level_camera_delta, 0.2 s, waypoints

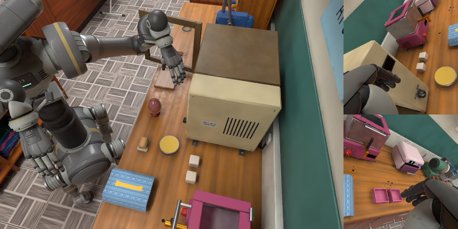R -339 574 272, 1 100 -1, 52 -2 -85, 81, tips 13 -10 103, 18 89 104, 3 90 105, -11 90 102, -24 88 86. L -17 614 629, 1 100 -1, -52 2 85, 81, tips 13 10 103, 18 -89 104, 3 -90 105, -11 -90 102, -24 -88 86. Camera 1727, -1 81 58, 100 2 0

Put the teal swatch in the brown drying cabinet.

R499475501502500501500 L498474502502500501500
